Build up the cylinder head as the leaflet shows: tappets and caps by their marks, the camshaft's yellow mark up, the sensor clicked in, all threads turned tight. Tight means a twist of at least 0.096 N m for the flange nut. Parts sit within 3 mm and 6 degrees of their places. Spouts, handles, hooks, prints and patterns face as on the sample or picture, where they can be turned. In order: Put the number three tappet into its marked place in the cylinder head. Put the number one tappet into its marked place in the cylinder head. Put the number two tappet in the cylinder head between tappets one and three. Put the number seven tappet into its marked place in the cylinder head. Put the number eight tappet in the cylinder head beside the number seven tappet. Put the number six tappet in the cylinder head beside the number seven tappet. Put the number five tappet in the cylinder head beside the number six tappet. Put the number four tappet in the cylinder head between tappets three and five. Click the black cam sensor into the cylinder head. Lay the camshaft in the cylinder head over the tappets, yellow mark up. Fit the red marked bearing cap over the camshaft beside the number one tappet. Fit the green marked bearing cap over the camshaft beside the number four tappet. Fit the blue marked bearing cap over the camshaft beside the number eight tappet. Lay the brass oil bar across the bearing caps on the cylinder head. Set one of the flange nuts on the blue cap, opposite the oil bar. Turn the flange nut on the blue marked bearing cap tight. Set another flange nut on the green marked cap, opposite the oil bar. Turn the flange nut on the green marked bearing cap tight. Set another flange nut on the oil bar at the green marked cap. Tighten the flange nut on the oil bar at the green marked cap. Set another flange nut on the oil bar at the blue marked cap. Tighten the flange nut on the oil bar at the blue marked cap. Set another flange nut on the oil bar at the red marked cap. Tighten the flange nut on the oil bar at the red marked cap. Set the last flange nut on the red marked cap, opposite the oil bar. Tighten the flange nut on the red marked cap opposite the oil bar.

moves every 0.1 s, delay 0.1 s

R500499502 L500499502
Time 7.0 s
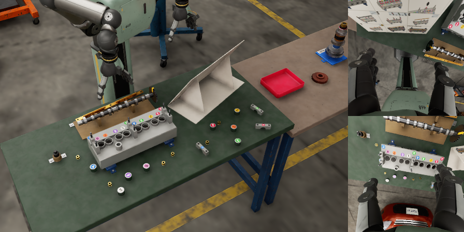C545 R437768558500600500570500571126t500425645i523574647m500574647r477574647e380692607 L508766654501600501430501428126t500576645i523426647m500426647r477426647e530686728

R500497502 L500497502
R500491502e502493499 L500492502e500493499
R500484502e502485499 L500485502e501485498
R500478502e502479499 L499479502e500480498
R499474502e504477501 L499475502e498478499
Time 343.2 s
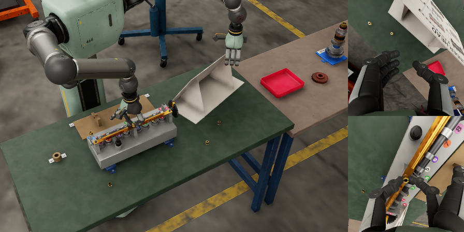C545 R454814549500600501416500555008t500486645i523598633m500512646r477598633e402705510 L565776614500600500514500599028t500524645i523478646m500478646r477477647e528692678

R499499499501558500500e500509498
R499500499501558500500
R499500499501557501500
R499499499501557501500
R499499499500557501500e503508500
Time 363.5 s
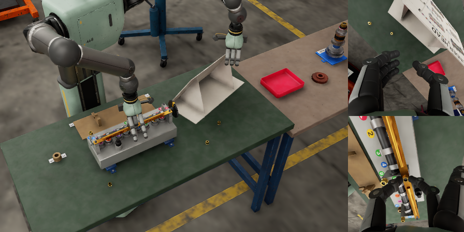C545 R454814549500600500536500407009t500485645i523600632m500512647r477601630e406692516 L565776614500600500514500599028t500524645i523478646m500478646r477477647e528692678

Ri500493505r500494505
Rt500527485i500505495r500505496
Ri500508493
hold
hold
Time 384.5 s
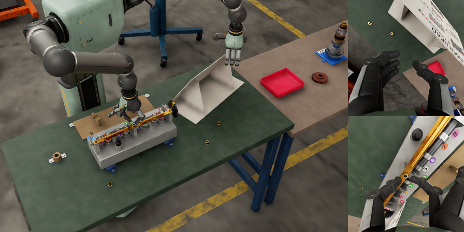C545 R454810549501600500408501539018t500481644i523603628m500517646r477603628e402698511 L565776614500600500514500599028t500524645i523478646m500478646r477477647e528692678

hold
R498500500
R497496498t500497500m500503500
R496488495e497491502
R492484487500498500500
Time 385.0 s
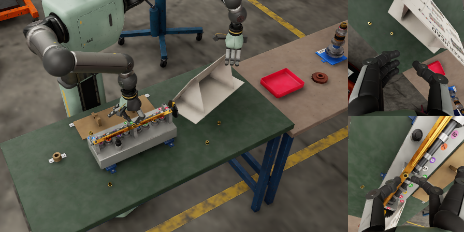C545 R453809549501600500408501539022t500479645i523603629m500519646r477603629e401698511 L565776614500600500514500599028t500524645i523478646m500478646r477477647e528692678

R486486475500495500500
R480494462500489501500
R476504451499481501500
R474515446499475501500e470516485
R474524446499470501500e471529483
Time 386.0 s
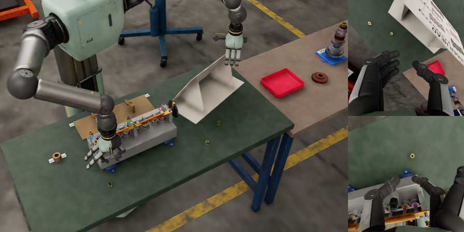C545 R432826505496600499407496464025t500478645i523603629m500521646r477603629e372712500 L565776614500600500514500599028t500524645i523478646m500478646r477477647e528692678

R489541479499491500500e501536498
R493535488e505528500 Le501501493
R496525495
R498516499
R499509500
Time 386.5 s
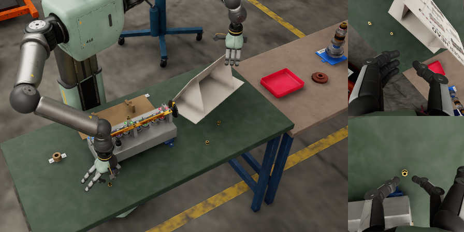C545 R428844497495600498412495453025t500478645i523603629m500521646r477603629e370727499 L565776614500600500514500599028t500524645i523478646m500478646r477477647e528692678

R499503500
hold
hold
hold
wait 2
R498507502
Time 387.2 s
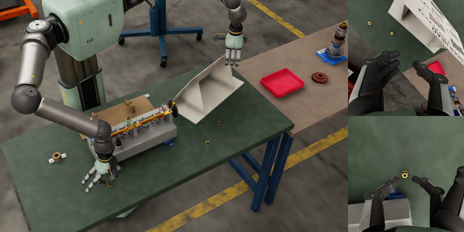C545 R428845497495600498412495453025t500478645i523603629m500521646r477603629e371729499 L565776614500600500514500599028t500524645i523478646m500478646r477477647e528692678

R498513503500501500500t500507498i500498502m500489497r500498502
R498516502t500501500i500500501m500499500r500500501
R499515501t500506499i500499501m500492498r500499501
R498509501t500499501i500500499m500504501r500501500
Rm500503501
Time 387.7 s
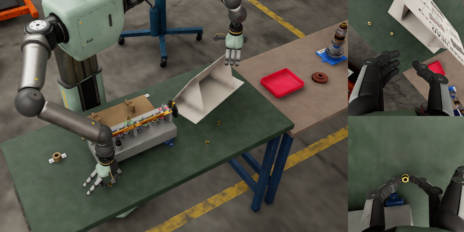C545 R428852498495600498412495453016t500481644i523601630m500515645r477601630e373732499 L565776614500600500514500599028t500524645i523478646m500478646r477477647e528692678

Ri500503497
hold
Rt500501500i500504497m500499500
Rt500504500m500496500
hold
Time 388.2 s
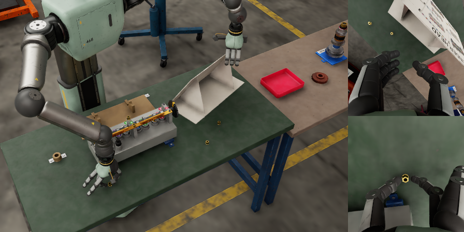C545 R428852498495600498412495453020t500480645i523601631m500518646r477602629e373733499 L565776614500600500514500599028t500524645i523478646m500478646r477477647e528692678

Rt500504500m500496500
Rt500504500m500496500
Rt500504500m500496500
Rt500499500m500500501
Rt500504498i500499501m500493497r500498502
Rt500508496i500495504m500486493r500495504
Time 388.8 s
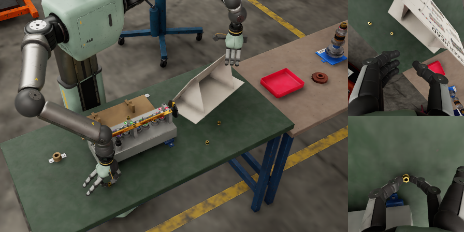C545 R428852498495600498412495453012t500484645i523602629m500514647r477602629e372733499 L565776614500600500514500599028t500524645i523478646m500478646r477477647e528692678

Rt500512495i500494505m500481491r500494505
Ri500494505m500483492r500494505
Ri500494505r500494505
Ri500494505r500493505
Ri500493505r500493505
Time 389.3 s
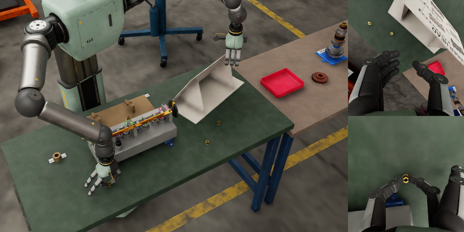C545 R428852498495600498412495453009t500486644i523595636m500512645r477595636e372733499 L565776614500600500514500599028t500524645i523478646m500478646r477477647e528692678

R498499500r500493504
R498490500r500493504
R499479500i500497502r500493504
R499471500500496500500i500497502r500493504
R498466501500490500500r500493503
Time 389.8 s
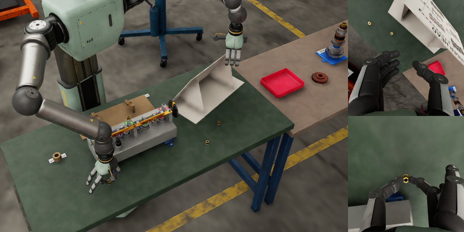C545 R428846498495600498412495453009t500486644i523588640m500512645r477584642e371730499 L565776614500600500514500599028t500524645i523478646m500478646r477477647e528692678

R496458504499479500500
R493451509498468500500
R489448519498458500500e488465502
R483452529499454501500
R479458537499453501500
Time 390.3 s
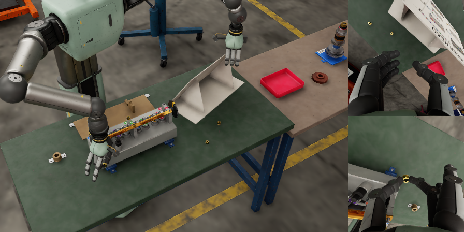C545 R425822504498600493451493413009t500486644i523586642m500512645r477578644e363715499 L565776614500600500514500599028t500524645i523478646m500478646r477477647e528692678

R477466541498456501500
R479476539499466501500
R482485533500477501500
R488497522500487501500
R493506512
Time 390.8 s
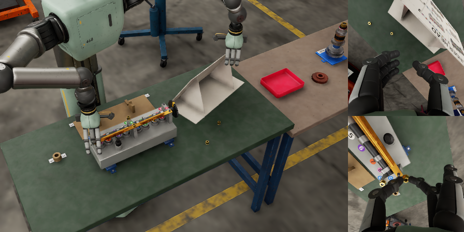C545 R415807524502600491513491401009t500486644i523586642m500512645r477578644e353707501 L565776614500600500514500599028t500524645i523478646m500478646r477477647e528692678

R496508505
R498504502501500500500
hold
hold
R498500500
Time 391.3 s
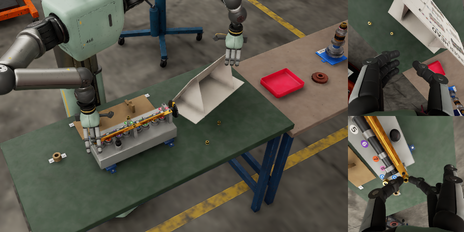C545 R414810526501600492515492402009t500486644i523586642m500512645r477578644e354708501 L565776614500600500514500599028t500524645i523478646m500478646r477477647e528692678

hold
hold
Rt500512495i500503498m500484493r500508496
Ri500504497
Ri500504497r500508496
Ri500505497r500508495
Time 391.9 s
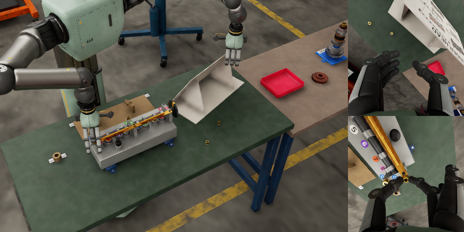C545 R414810526501600492515492401008t500486644i523589640m500512646r477584641e354708501 L565776614500600500514500599028t500524645i523478646m500478646r477477647e528692678

Ri500507495m500483493r500508495
Rr500507495
Rr500507495
Ri500504496r500507495
hold
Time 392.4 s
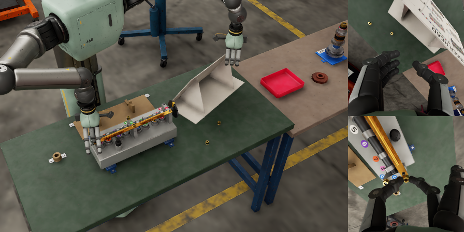C545 R414810526501600492515492401008t500486644i523596635m500512646r477595635e354708501 L565776614500600500514500599028t500524645i523478646m500478646r477477647e528692678

hold
R498502502
R498504504
R498505503
R498505501e509499499
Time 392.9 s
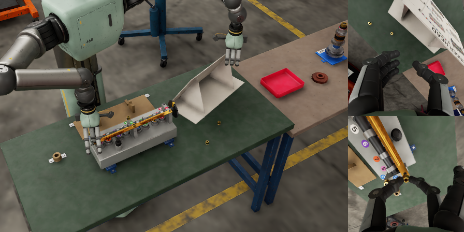C545 R414811527501600492515492401008t500486644i523598632m500512646r477599632e354708500 L565776614500600500514500599028t500524645i523478646m500478646r477477647e528692678

R498506500
R498506500
R498506500
R499504500
R498502500
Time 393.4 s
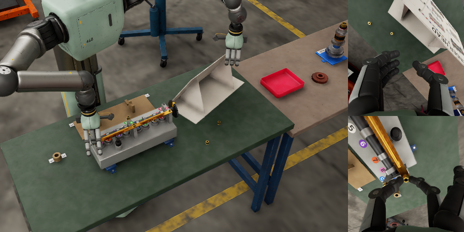C545 R414814527501600492515492401008t500486644i523598632m500512646r477599632e356709500 L565776614500600500514500599028t500524645i523478646m500478646r477477647e528691678

R498501500
hold
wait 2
R498501499501512499500
R498501499502526498500
R498501499503540498500
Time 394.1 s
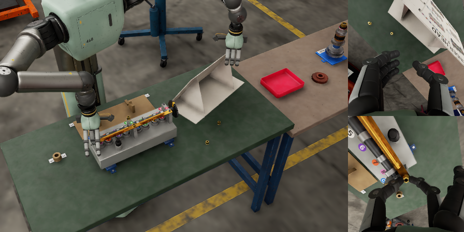C545 R414814527501600492503492400008t500486644i523598632m500513646r477599632e355710500 L565776614500600500514500599028t500524645i523478646m500478646r477477647e528691678

R498501499505552498500e502502500
R498501499505557498500
R498501499504559499500
R498501499504559499500e503503500
R498501499503559500500
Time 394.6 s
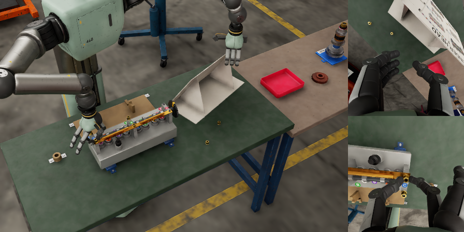C545 R414814527500600498418499443008t500486644i523598632m500512646r477599632e353712500 L565776614500600500514500599028t500524645i523478646m500478646r477477647e528691678

R498501499502559500500
R498501499501559500500
R498501499501560500500e504502499
R498501499501559500500
R498500500501559500500
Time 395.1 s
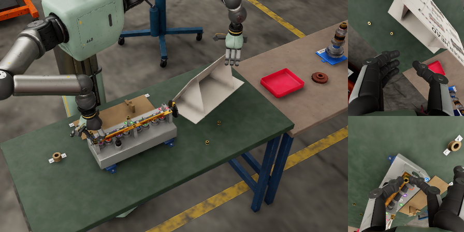C545 R414814527500600500412500547008t500486644i523598632m500512646r477599632e351714500 L565776614500600500514500599028t500524645i523478646m500478646r477477647e528692678

R498501500501560500500e506501499
R498501499501559500500
R498500499501558500500
R498501500501558500500e507502500
R498501499501558500500
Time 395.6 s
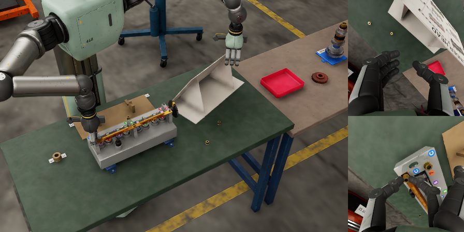C545 R414814527500600500503500600008t500486644i523598632m500512646r477599632e351715500 L565776614500600500514500599028t500524645i523478646m500478646r477477647e528691678

R498500499501559500500
R498500499501559501500
R498501499501559501500e509500499
R498501500500559500500
R498500500500558500500
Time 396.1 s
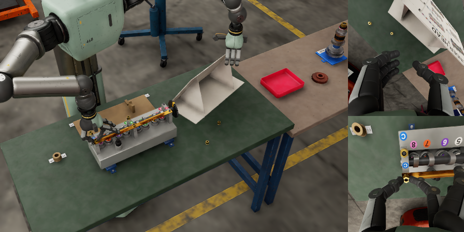C545 R414814527500600500591500541008t500486644i523598632m500513646r477599632e350716500 L565776614500600500514500599028t500524645i523478646m500478646r477477647e528692678

R498500499501558500500
R498500499501559500500e505501499
R498500499501554500500
R498500499500534500500
hold
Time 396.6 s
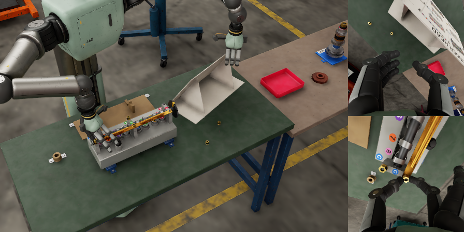C545 R414814527500600500582500443008t500486644i523598632m500512646r477599632e350718500 L565776614500600500514500599028t500524645i523478646m500478646r477477647e528691678

R498500499500501500500
hold
Rt500509497i500502499m500487495r500503498
Rt500503499i500501500m500495499r500501499
R498501499500497500500t500499500i500499500m500501500r500499501
R498501499500494500500i500498501
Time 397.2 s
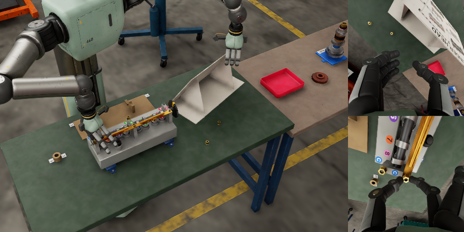C545 R414814527500600500580500440010t500486644i523600631m500513646r477600631e350718500 L565776614500600500514500599028t500524645i523478646m500478646r477477647e528691678

R498501500500488500500t500499500m500501500
R499500500499470500500m500501500e510497499
R499500500499452500500t500498500m500502500
R499500500499445500500t500498499e506496498
R498500500499444499500
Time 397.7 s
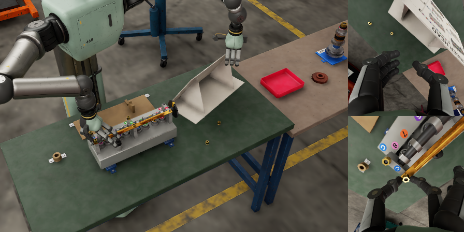C545 R414815527500600500600500491015t500483645i523598632m500516647r477599632e350718500 L565776614500600500514500599028t500524645i523478646m500478646r477477647e528692678

R498500501499444499500e508496500
R498500501500442500500t500499501i500502499m500501500r500501499
R499500500499442500500t500499501i500503498r500503498
R499500499499443500500t500499501i500503498m500501500e508497499
R498500500499443500500r500502498
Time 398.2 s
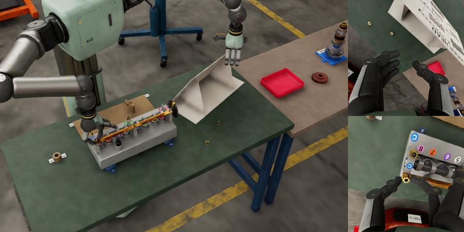C545 R414815527500600500555500583018t500482645i523601631m500517647r477601631e351716500 L565776614500600500514500599028t500524645i523478646m500478646r477477647e528691678

R498500500499443500500t500499500i500501499r500501499
R498500500499443499500i500501499e507496500
R498500500500444499500
R499500500500444500500
R498500500499443500500e508496499
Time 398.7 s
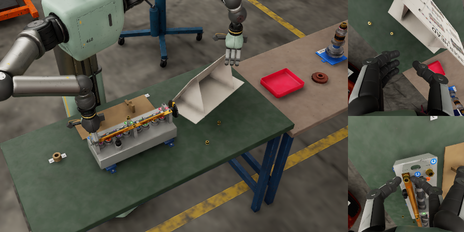C545 R414814527500600500454500589019t500481645i523602629m500517647r477602629e351715500 L565776614500600500514500599028t500524645i523478646m500478646r477477647e528691678

R498500500499442499500
R498500501499443499500
R498500501499443500500e509496499
R499500500499443500500
R499500500499443499500
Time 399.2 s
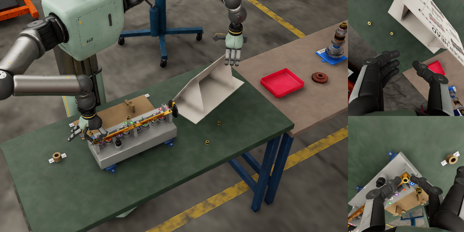C545 R414814527500600500400500500019t500481645i523602629m500517647r477602629e352713500 L565776614500600500514500599028t500524645i523478646m500478646r477477647e528691678

R498500500499443499500e506496500
R498500500499444500500
R498500500499444500500
R498500500500443500500e508496500
R498500500500446500500
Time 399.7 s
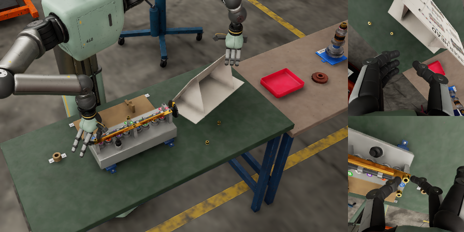C545 R414815527500600500452500412019t500481645i523602629m500517647r477602629e352712500 L565776614500600500514500599028t500524645i523478646m500478646r477477647e528691678

R499500500500467499500
R498500500500489499500
hold
hold
Rt500503501i500501499m500498500r500501499
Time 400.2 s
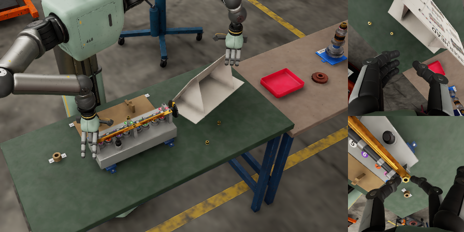C545 R414814527500600500491500400019t500481645i523602629m500517647r477602629e352711500 L565776614500600500514500599028t500524645i523478646m500478646r477477647e528691678

R499500500t500506499m500494498
Rt500506499
Rt500507498m500494498
Rt500506499m500495498
Rt500506499m500495498
hold
hold
Rm500494498
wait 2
R498500499500523500500
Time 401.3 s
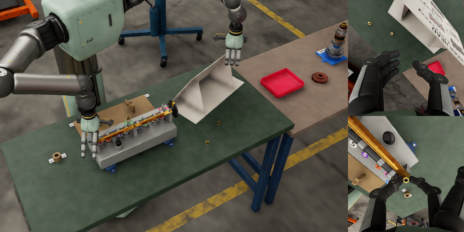C545 R414814527500600500490500400010t500486645i523603628m500513645r477603628e352711500 L565776614500600500514500599028t500524645i523478646m500478646r477477647e528691678

R498500499500546500500e506500499
R498500500501553500500
R498500500501554500500
R498500500501555501500e508502499
R498500500501555501500
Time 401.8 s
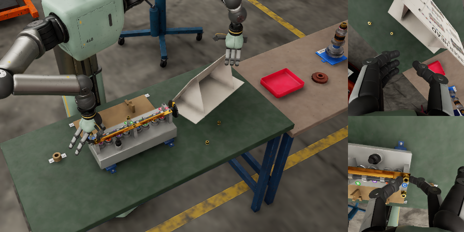C545 R414814527500600500419500442010t500485645i523603628m500513645r477603628e351712500 L565776614500600500514500599028t500524645i523478646m500478646r477477647e528691678

R498500500500554500500
R498500500500554500500e506501499
R498500500501554500500
R498500499501554500500
R498500499501554500500e505501499
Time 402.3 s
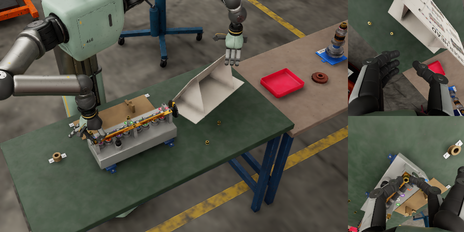C545 R414814527500600500408500539010t500485645i523603628m500513646r477603628e351714500 L565776614500600500514500599028t500524645i523478646m500478646r477477647e528692678

R498500500501555500500
R498500500501554500500
R498500500501555501500e508501499
R498500500501555501500
R498500500501555500500
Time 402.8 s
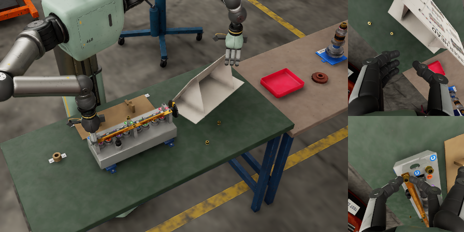C545 R414815527500600500486500599010t500486645i523603628m500514646r477603628e351715500 L565776614500600500514500599028t500524645i523478646m500478646r477477647e528692678

R498500500501555500500e504502499
R498500500501554500500
R498500500500554500500
R498500500500555500500e507500499
R498499500501554500500
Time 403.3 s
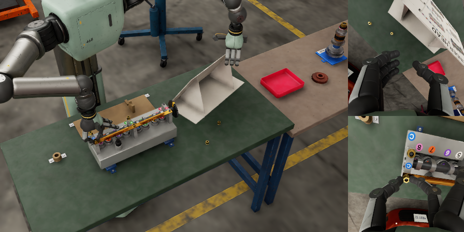C545 R414815527500600500578500562010t500486645i523603628m500514646r477603628e350717500 L565776614500600500514500599028t500524645i523478646m500478646r477477647e528692678

R499499500501554500500
R499500500501555500500
R499500500501555500500e506500499
R498500499501554500500
R499499499500551500500
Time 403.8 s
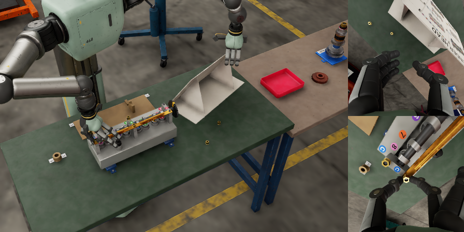C545 R414815527500600500594500466010t500486645i523603628m500514646r477603628e350718500 L565776614500600500514500599028t500524645i523478646m500478646r477477647e528692678

R499499500500532500500
hold
hold
hold
R498500500500499500500t500504498m500495498
R498500499500498500500t500501500m500498500
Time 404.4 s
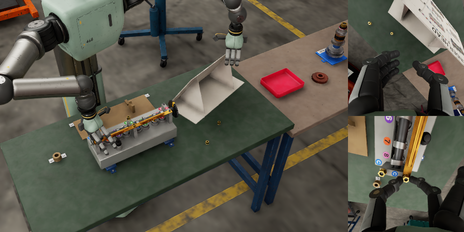C545 R414814527500600500574500433010t500486645i523603628m500514646r477603628e350718500 L565776614500600500514500599028t500524645i523478646m500478646r477477647e528692678

R498500499500495500500t500499500m500501500
R498499500500489499500
R498499500500470499500t500499500m500501500e506496500
R499500500499452500500t500499500m500501500
R499500500499444500500t500497500m500503500
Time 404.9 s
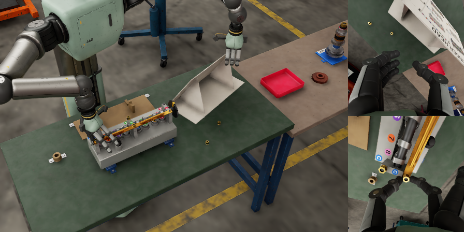C545 R414814527500600500588500453013t500484646i523603628m500515646r477603628e350718500 L565776614500600500514500599028t500524645i523478646m500478646r477477647e528691678

R498500500499443500500e507496499
R498500500499443499500t500498499
R498500501499442499500t500498499
R498500500499442500500i500500501e507498499
R498500500499442500500t500499500r500499501
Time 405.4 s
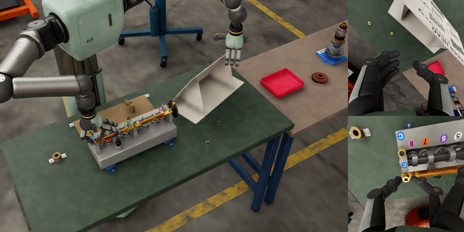C545 R414814527501600500584500554019t500481645i523603628m500518646r477603628e350717500 L565776614500600500514500599028t500524645i523478646m500478646r477477647e528691678

R499500500499442500500e508495499
R498500500499442500500
R498500500499441500500
R498500500500442500500e507496499
R499500500500443500500
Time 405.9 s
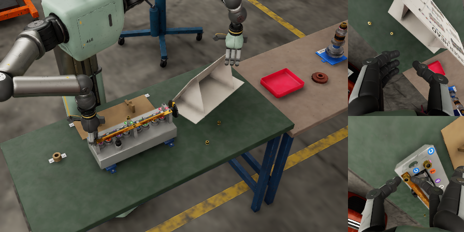C545 R414814527500600500489500599020t500480645i523601630m500518646r477603629e351715500 L565776614500600500514500599028t500524645i523478646m500478646r477477647e528692678

R499500500499442499500
R498501501499442499500e508496500
R498500500499442500500
R498499500499442500500
R498500500499442499500
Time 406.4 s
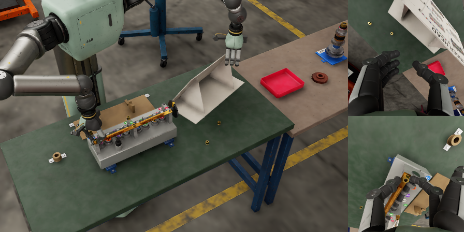C545 R414814527500600500407500537020t500480645i523601630m500518646r477603629e352713500 L565776614500600500514500599028t500524645i523478646m500478646r477477647e528691678

R498501500499442499500e507496500
R498500500499443500500
R499499500499443500500
R499500500500443500500e507496499
R498500500500442499500
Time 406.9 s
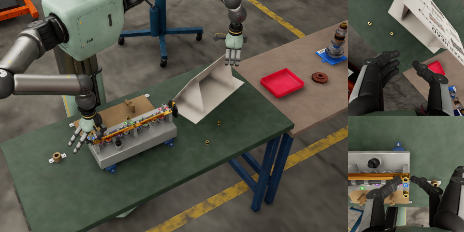C545 R414814527500600499424500435020t500480645i523601630m500518646r477603629e352712500 L565776614500600500514500599028t500524645i523478646m500478646r477477647e528692678

R498500500499446499500
R498500500499466500500
R498500500500488500500
hold
hold
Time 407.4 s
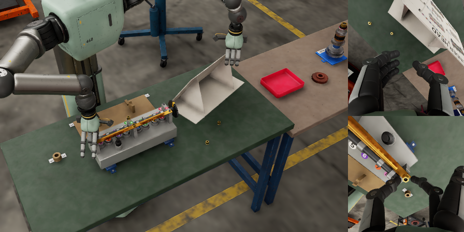C545 R414814527500600500488500401020t500480645i523601630m500518646r477603629e352711500 L565776614500600500514500599028t500524645i523478646m500478646r477477647e528691678

Rt500503501m500498500r500501499
Rt500507499m500495499
hold
Rt500508498m500495499
Rt500508498m500495499
Rm500495498
